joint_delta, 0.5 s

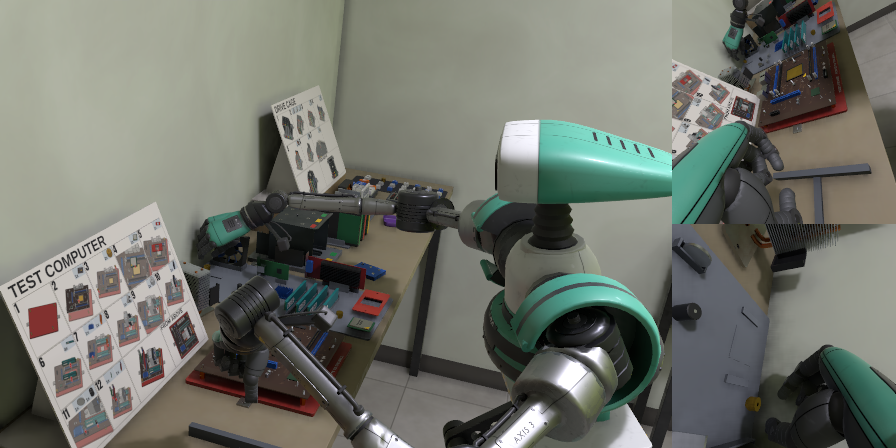R joints 82 58 -71 58 91 -33 -66, 723 -493 871, 48 -43 -77, 71 70 5, 12, tips 15 28 125, 15 65 125, 6 44 74, -10 40 66, -22 39 60. L joints 70 48 -37 93 96 -92 -42, 527 194 965, -1 0 -100, -17 98 0, 10, tips 17 -29 106, 17 -65 107, 6 -43 74, -10 -40 66, -21 -39 60. Torso joints 188. Base. Camera 434 1057 1565, -1 -94 -35, -99 -3 10

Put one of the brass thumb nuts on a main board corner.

R472488504486504524485501t500500500i500501500m500500500r500500500l500500500 Lt500500500i500500500m500500500r500500500l500500500 B500500500
